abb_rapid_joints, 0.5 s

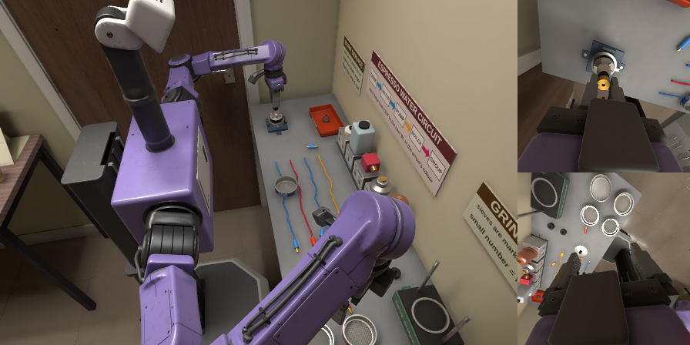R joints 159 75 49 109 -10 -143 138, 398 -381 322, 0 0 -100, -77 -64 0, 94. L joints 124 102 62 113 -53 -120 64, 380 489 121, 0 0 -100, 17 -99 0, 23. Torso joints 725. Base. Camera 259 -596 888, 1 68 -73, 99 -11 -9
T_ROB_R: MoveAbsJ [159.1,75.4,49.3,108.9,-10.2,-143.4,138.3], vmax, fine, tool0;
T_ROB_R: g_MoveTo 94.0;
T_ROB_L: MoveAbsJ [123.9,101.8,61.5,113.4,-53.4,-119.8,63.7], vmax, fine, tool0;
T_ROB_L: g_MoveTo 23.0;
Set_torso [725.2];
Set_base [0.0,0.0,0.0];

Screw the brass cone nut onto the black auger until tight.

T_ROB_R: MoveAbsJ [158.9,75.2,49.3,108.8,-10.4,-143.2,138.1], vmax, fine, tool0;
T_ROB_L: MoveAbsJ [130.0,102.4,56.3,113.1,-53.3,-121.5,-11.5], vmax, fine, tool0;
T_ROB_L: g_MoveTo 0.0;
Set_base [0.1,0.0,0.0];
